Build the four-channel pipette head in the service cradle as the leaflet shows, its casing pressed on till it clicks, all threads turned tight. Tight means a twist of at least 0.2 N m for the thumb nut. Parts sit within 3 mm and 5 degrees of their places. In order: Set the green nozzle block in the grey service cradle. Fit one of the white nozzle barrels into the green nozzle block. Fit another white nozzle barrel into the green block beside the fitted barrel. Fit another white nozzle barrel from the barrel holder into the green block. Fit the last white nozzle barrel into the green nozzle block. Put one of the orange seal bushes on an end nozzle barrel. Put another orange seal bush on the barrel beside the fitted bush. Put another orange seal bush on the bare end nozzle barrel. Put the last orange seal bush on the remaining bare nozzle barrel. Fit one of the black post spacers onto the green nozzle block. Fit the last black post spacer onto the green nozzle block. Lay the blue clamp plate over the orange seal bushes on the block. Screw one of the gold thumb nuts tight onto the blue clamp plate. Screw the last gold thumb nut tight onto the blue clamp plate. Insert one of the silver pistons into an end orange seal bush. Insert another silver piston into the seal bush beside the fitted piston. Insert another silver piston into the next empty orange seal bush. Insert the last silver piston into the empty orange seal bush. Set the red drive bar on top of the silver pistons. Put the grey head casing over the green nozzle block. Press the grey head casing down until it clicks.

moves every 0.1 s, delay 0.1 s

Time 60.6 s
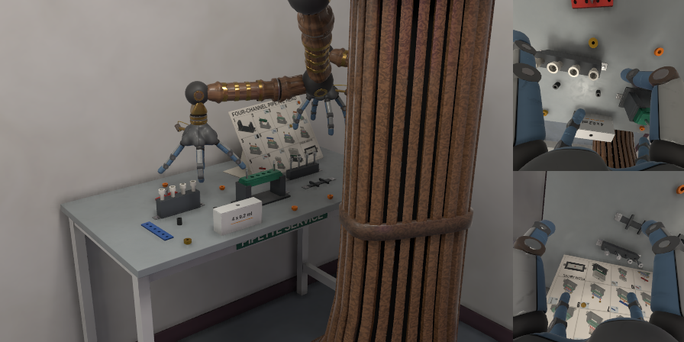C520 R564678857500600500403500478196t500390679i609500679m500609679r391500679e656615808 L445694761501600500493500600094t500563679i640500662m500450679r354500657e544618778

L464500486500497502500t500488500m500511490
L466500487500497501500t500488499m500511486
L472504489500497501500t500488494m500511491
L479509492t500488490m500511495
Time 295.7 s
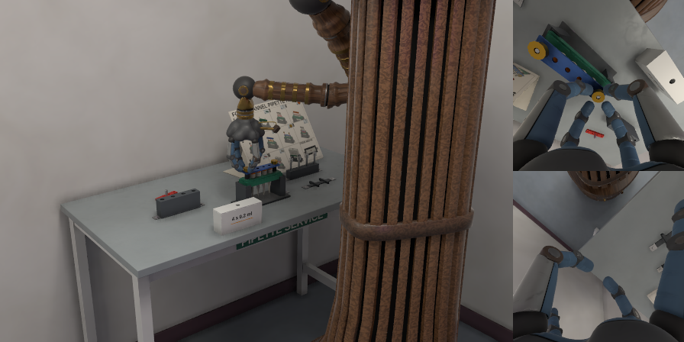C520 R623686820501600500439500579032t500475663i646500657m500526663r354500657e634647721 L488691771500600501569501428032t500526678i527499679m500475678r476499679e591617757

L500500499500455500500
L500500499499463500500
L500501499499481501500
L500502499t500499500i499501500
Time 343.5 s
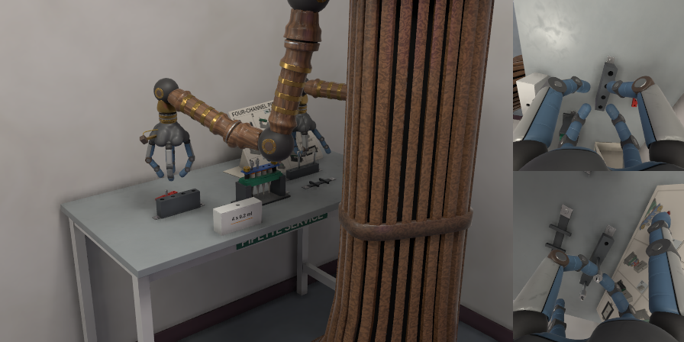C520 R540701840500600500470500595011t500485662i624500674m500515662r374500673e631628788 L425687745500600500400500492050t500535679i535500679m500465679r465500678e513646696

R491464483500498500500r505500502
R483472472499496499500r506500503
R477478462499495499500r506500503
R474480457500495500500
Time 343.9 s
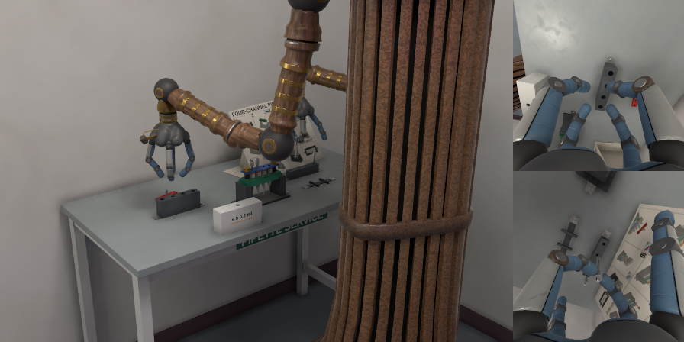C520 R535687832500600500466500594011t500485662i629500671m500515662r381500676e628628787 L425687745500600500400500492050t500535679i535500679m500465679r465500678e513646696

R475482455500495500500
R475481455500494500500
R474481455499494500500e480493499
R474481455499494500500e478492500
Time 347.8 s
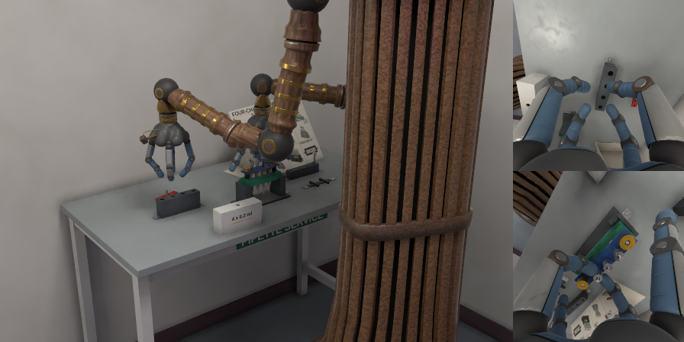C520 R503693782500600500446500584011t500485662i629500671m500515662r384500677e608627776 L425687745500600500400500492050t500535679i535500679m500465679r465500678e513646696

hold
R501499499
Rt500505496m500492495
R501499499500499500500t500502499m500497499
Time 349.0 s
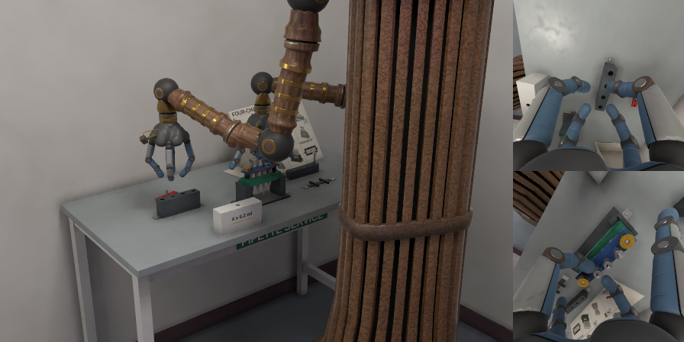C520 R504687782500600500446500584026t500477662i634500668m500522663r370500670e608626777 L425687745500600500400500492050t500535679i535500679m500465679r465500678e513646696

R515476518i506500495r486500489
R524489529i505500496r490500492
R530502538i505500496r494500495
R533508542
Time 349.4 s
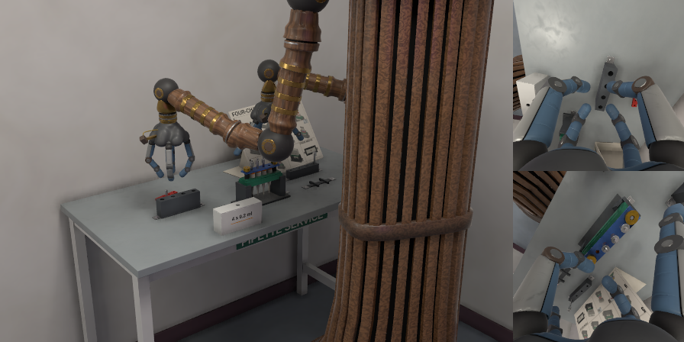C520 R513682794500600500446500584026t500477662i640500663m500523663r356500659e615628781 L425687745500600500400500492050t500535679i535500679m500465679r465500678e513646696

R534510543i505500496r498500499
R534510544i505500496
R534509544e522501510
R534509544t500500501e522500511
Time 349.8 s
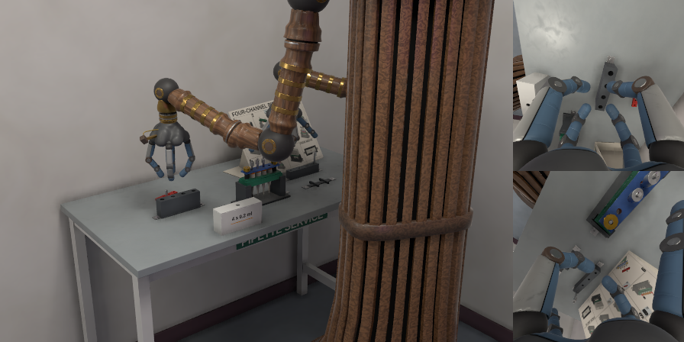C520 R527687814500600499446501584026t500477662i645500659m500523663r354500657e626630783 L425687745500600500400500492050t500535679i535500679m500465679r465500678e513646696

R534509544e520499509
R535510543e518499508
R535510544e516497509
R534509544e515496511
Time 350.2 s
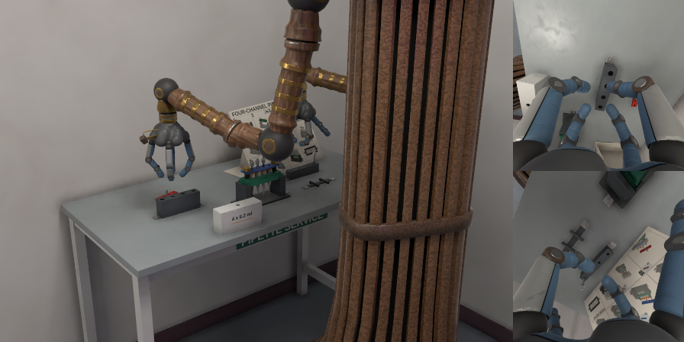C520 R542691833500600499446501584026t500477663i646500658m500523663r354500658e635630786 L425687745500600500400500492050t500535679i535500679m500465679r465500678e513646696

R533509543
R531511539
R526513533
R518518521
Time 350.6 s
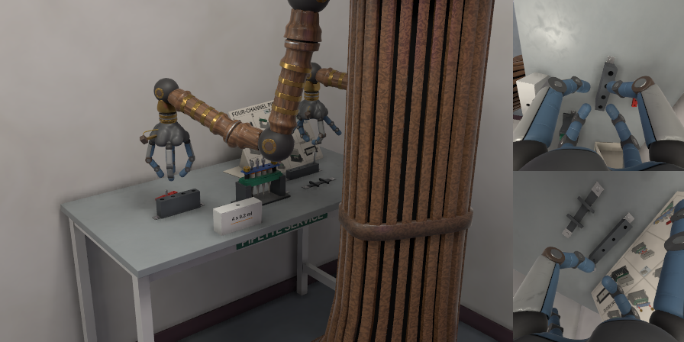C520 R555697850500600499446501584026t500477663i646500658m500523663r354500658e640628790 L425687745500600500400500492050t500535679i535500679m500465679r465500678e513646696

R509520510
R503513502501499500500
hold
hold
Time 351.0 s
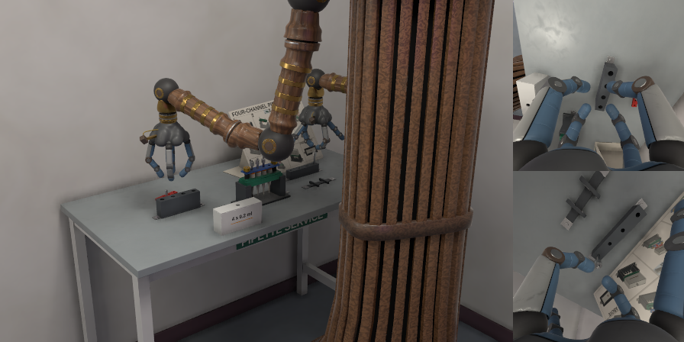C520 R557702853500600500446501584026t500477663i646500658m500523663r354500658e641628790 L425687745500600500400500492050t500535679i535500679m500465679r465500678e513646696

R501499499
hold
hold
R501509499
R501518498
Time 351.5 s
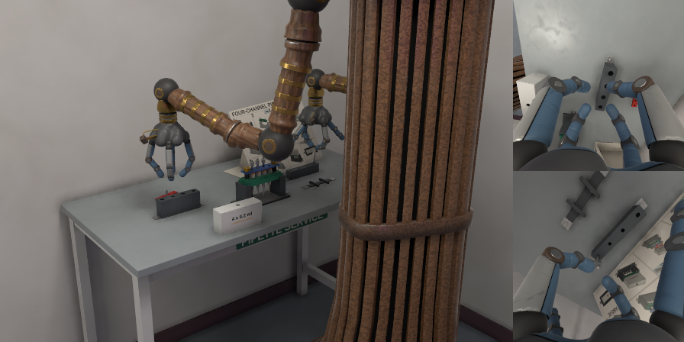C520 R557703853500600500446500584026t500477663i646500658m500523663r354500658e640629790 L425687745500600500400500492050t500535679i535500679m500465679r465500678e513646696

R501520498
R501517499
R502510499
R502503499
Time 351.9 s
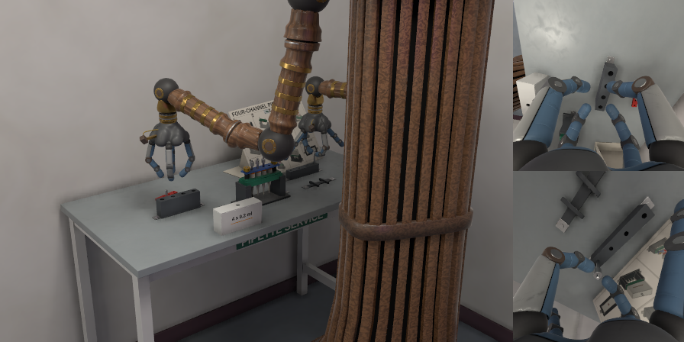C520 R557711853501600500446501584026t500477663i646500658m500523663r354500658e639629789 L425687745500600500400500492050t500535679i535500679m500465679r465500678e513646696

hold
hold
Rt500505500m500495500
hold
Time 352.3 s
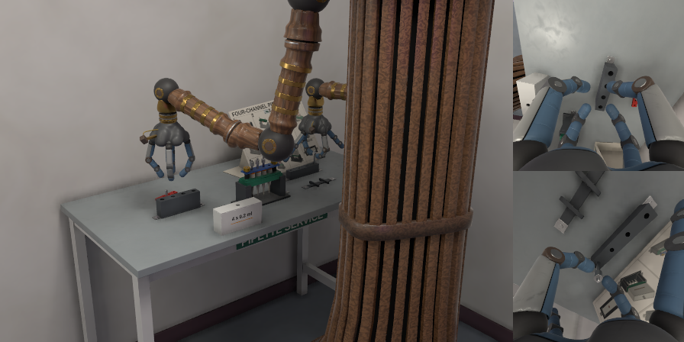C520 R557712853500600500446500584025t500478663i646500658m500522663r354500658e639629789 L425687745500600500400500492050t500535679i535500679m500465679r465500678e513646696

Rt500506500m500495500
Rt500506500m500495500
Rt500506500m500495500
Rt500501499m500499499
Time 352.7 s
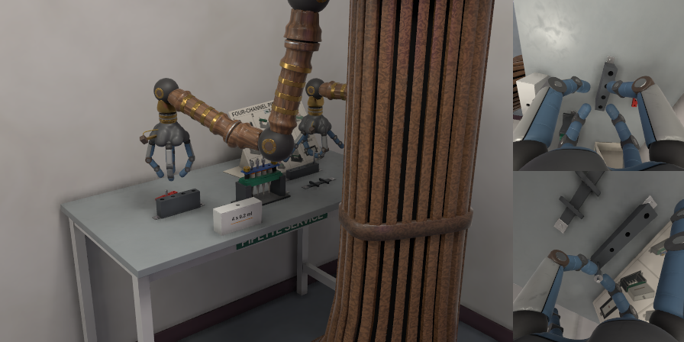C520 R557711853500600500446500584012t500485664i646500658m500517664r354500658e639629789 L425687745500600500400500492050t500535679i535500679m500465679r465500678e513646696

Rt500502497i498500502m500495496r501500501
Rt500505494i494500505m500490492r505500504
Rt500508494i493500506m500488491r508500507
Rt500507495i492500506r508500506
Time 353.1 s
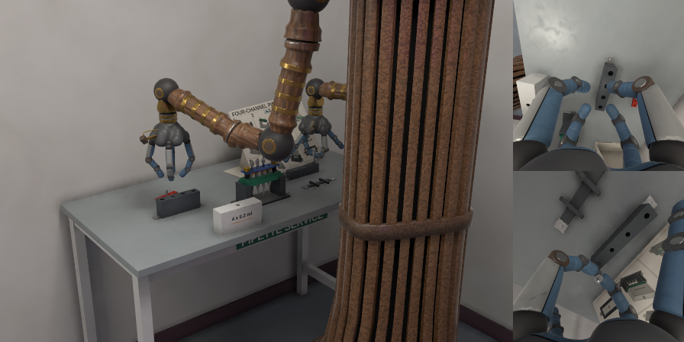C520 R557712853500600500446500584011t500485662i641500662m500516662r358500661e639629789 L425687745500600500400500492050t500535679i535500679m500465679r465500678e513646696

Ri492500506m500489493r508500506
Ri492500506r508500506
R501492499i492500505r508500505
R501481499i492500505r508500505
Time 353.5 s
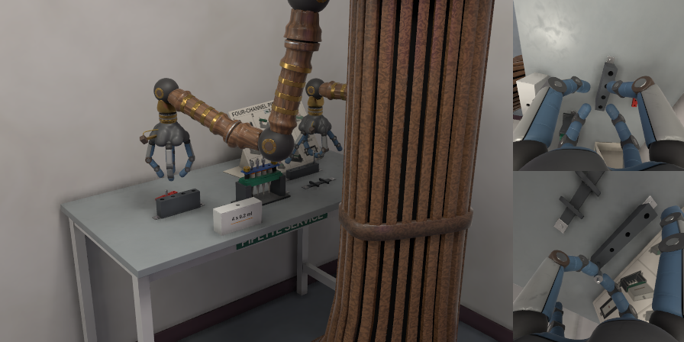C520 R557711853500600500446500584011t500486662i632500669m500515662r368500669e639629789 L425687745500600500400500492050t500535679i535500679m500465679r465500678e513646696

R501469499i492500505r508500505e505497506
R501459499i492500505r508500505e506495508
R498457495i493500504r507500504e502495507
R492464487500499500500e498496504
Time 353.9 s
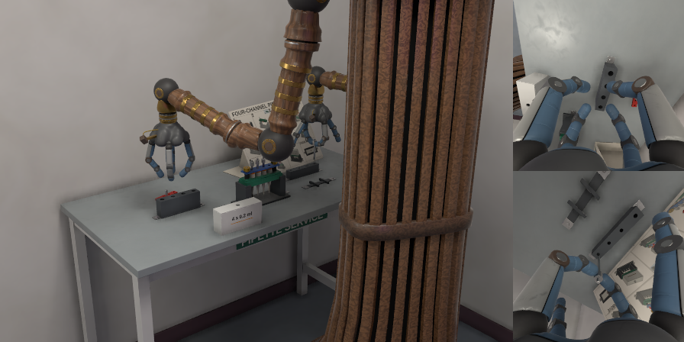C520 R557695852500600500446500584010t500486662i622500675m500515662r378500675e642629791 L425687745500600500400500492050t500535679i535500679m500465679r465500678e513646696

R485474476500497500500
R478481466499495500500i498500501r502500501
R473484460499494500500
R471485458500494500500
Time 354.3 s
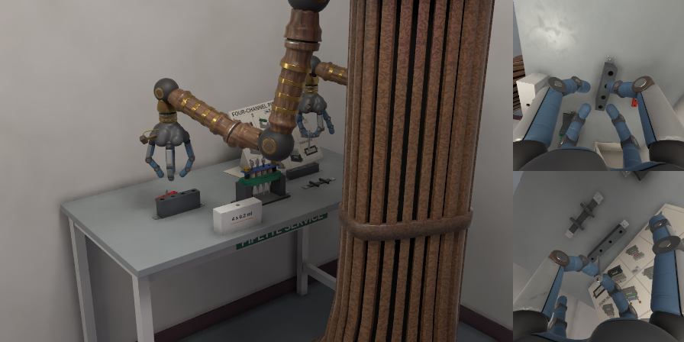C520 R547686839500600500440500580010t500486662i620500676m500515662r380500676e638629789 L425687745500600500400500492050t500535679i535500679m500465679r465500678e513646696

R472485458500494500500
R473485458500494500500
R472485459499493500500
R472485459499494500500e480494502
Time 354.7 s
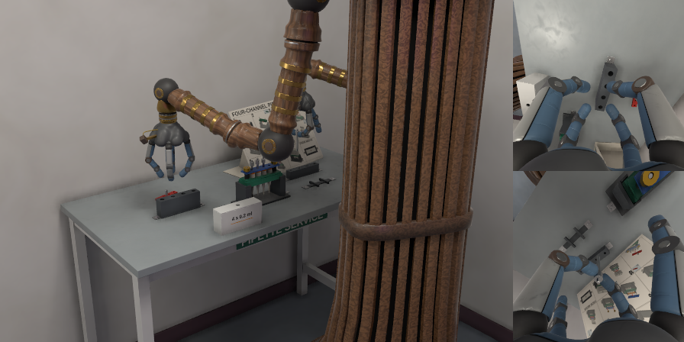C520 R534679821500600500433500574010t500486662i619500676m500515662r381500676e631629787 L425687745500600500400500492050t500535679i535500679m500465679r465500678e513646696

R472484458500494500500e479493502
R473484458500494500500
R473485458499494501500
R472484458499494501500
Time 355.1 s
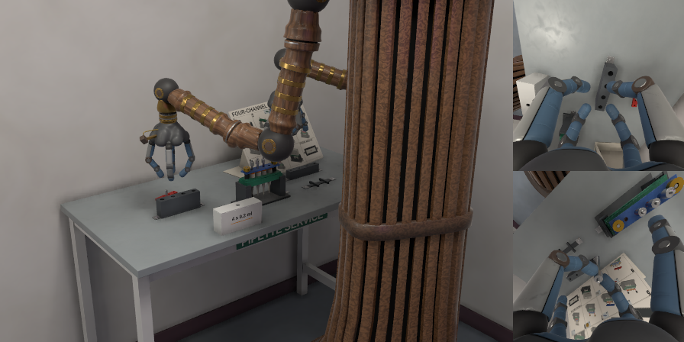C520 R521673803500600500427500568010t500486662i619500676m500515662r381500676e622627786 L425687745500600500400500492050t500535679i535500679m500465679r465500678e513646696

R474485461500494500500
R477488465500495500500
R482497473499496501500
R489510482499497501500
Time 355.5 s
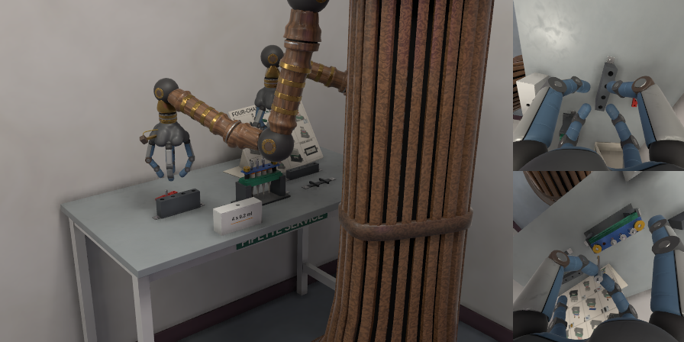C520 R510669788500600500422500562010t500486662i619500676m500515662r381500676e612624785 L425687745500600500400500492050t500535679i535500679m500465679r465500678e513646696

R496519491
R500523496
R502518499e502502499
R501508500
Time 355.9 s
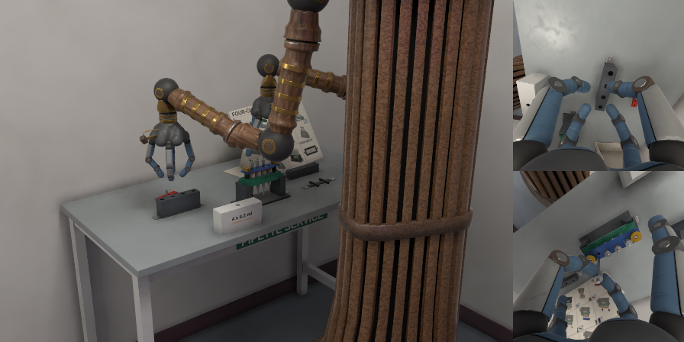C520 R509678786500600500421500561010t500486662i619500676m500515662r381500676e612625782 L425687745500600500400500492050t500535679i535500679m500465679r465500678e513646696

hold
R501499499
hold
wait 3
R502500499
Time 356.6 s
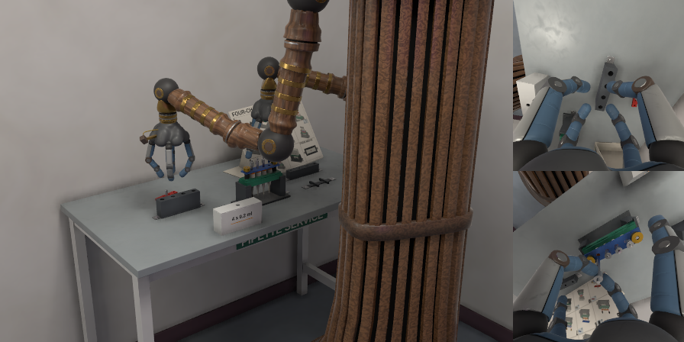C520 R509678786500600500421500561010t500486662i619500676m500515662r381500676e612625783 L425687745500600500400500492050t500535679i535500679m500465679r465500678e513646696

R502501498
R501503497
R501504498
R502505499
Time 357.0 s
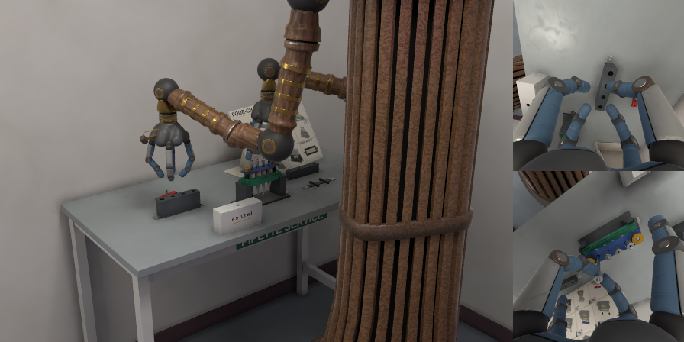C520 R509680786500600500421500561010t500486662i619500676m500515662r381500676e612626782 L425687745500600500400500492050t500535679i535500679m500465679r465500678e513646696

R502505499
R501505499
R501504499
R501504499
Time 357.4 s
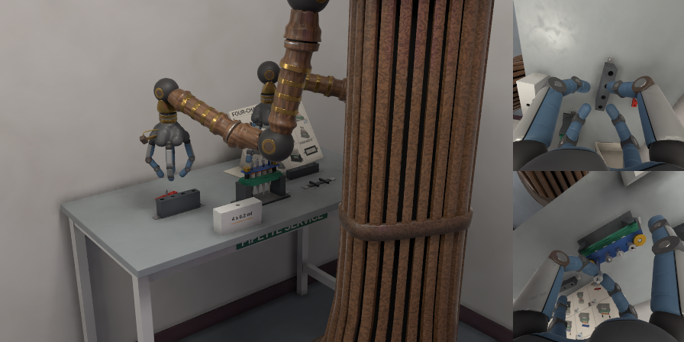C520 R509682786500600500421500561010t500486662i619500676m500515662r381500676e613626781 L425687745500600500400500492050t500535679i535500679m500465679r465500678e513646696

R502505499
R501499499
hold
hold
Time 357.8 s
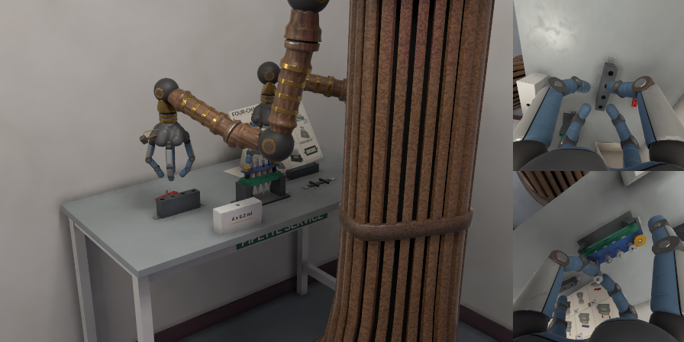C520 R509682785500600500421500561010t500486662i619500676m500515662r381500676e612626781 L425687745500600500400500492050t500535679i535500679m500465679r465500678e513646696

R502499500
hold
hold
hold
R501498499
